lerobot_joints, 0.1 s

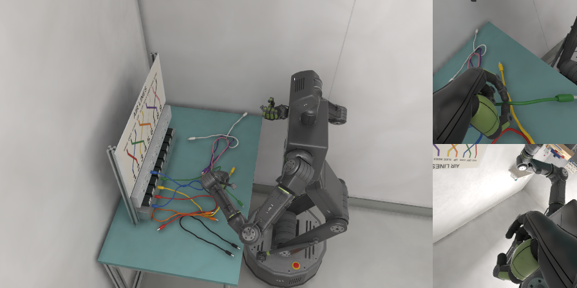R joints -49 21 19 131 -14 75 -102, 200 -234 318, 16 11 98, 32 94 -15, 17, tips 17 24 107, 17 69 108, 6 44 74, -10 40 66, -21 39 59. L joints 41 49 -49 111 93 -79 -51, 359 144 86, -5 1 -100, 18 98 0, 0, tips 18 -36 106, 21 -52 108, 7 -45 63, -10 -43 56, -22 -42 51. Torso joints 454. Base. Camera 179 1235 1746, 12 -63 -77, -99 -17 -2
{"right_j1.pos": -48.7, "right_j2.pos": 20.5, "right_j3.pos": 19.3, "right_j4.pos": 130.9, "right_j5.pos": -14.4, "right_j6.pos": 74.8, "right_j7.pos": -102.3, "right_grip.pos": 18, "right_thumb_x.pos": 17.0, "right_thumb_y.pos": 24.3, "right_thumb_z.pos": 106.8, "right_index_x.pos": 17.1, "right_index_y.pos": 69.3, "right_index_z.pos": 108.0, "right_middle_x.pos": 6.3, "right_middle_y.pos": 43.7, "right_middle_z.pos": 73.9, "right_ring_x.pos": -9.8, "right_ring_y.pos": 40.3, "right_ring_z.pos": 66.0, "right_little_x.pos": -21.1, "right_little_y.pos": 39.2, "right_little_z.pos": 59.4, "left_j1.pos": 41.3, "left_j2.pos": 48.5, "left_j3.pos": -48.9, "left_j4.pos": 110.8, "left_j5.pos": 92.7, "left_j6.pos": -79.4, "left_j7.pos": -51.0, "left_grip.pos": 0, "left_thumb_x.pos": 17.7, "left_thumb_y.pos": -35.5, "left_thumb_z.pos": 106.4, "left_index_x.pos": 21.3, "left_index_y.pos": -51.5, "left_index_z.pos": 108.1, "left_middle_x.pos": 6.6, "left_middle_y.pos": -44.7, "left_middle_z.pos": 63.0, "left_ring_x.pos": -10.1, "left_ring_y.pos": -43.3, "left_ring_z.pos": 55.8, "left_little_x.pos": -22.1, "left_little_y.pos": -42.1, "left_little_z.pos": 50.9, "t1.pos": 454.2, "forward.pos": 0.0, "left.pos": 0.0, "turn_left.pos": 0.0}

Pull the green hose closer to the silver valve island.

{"right_j1.pos": -48.7, "right_j2.pos": 20.5, "right_j3.pos": 19.3, "right_j4.pos": 130.9, "right_j5.pos": -14.4, "right_j6.pos": 74.8, "right_j7.pos": -102.3, "right_grip.pos": 18, "right_thumb_x.pos": 17.0, "right_thumb_y.pos": 23.8, "right_thumb_z.pos": 106.7, "right_index_x.pos": 17.1, "right_index_y.pos": 69.9, "right_index_z.pos": 108.0, "right_middle_x.pos": 6.3, "right_middle_y.pos": 43.7, "right_middle_z.pos": 73.8, "right_ring_x.pos": -9.9, "right_ring_y.pos": 40.3, "right_ring_z.pos": 66.1, "right_little_x.pos": -20.9, "right_little_y.pos": 39.0, "right_little_z.pos": 59.5, "left_j1.pos": 40.4, "left_j2.pos": 49.3, "left_j3.pos": -47.3, "left_j4.pos": 107.2, "left_j5.pos": 90.3, "left_j6.pos": -75.4, "left_j7.pos": -48.1, "left_grip.pos": 0, "left_thumb_x.pos": 18.0, "left_thumb_y.pos": -41.8, "left_thumb_z.pos": 103.3, "left_index_x.pos": 20.8, "left_index_y.pos": -45.4, "left_index_z.pos": 104.0, "left_middle_x.pos": 6.6, "left_middle_y.pos": -44.0, "left_middle_z.pos": 63.6, "left_ring_x.pos": -10.4, "left_ring_y.pos": -42.8, "left_ring_z.pos": 55.8, "left_little_x.pos": -21.7, "left_little_y.pos": -42.1, "left_little_z.pos": 51.0, "t1.pos": 454.2, "forward.pos": 0.0, "left.pos": 0.0, "turn_left.pos": 0.0}
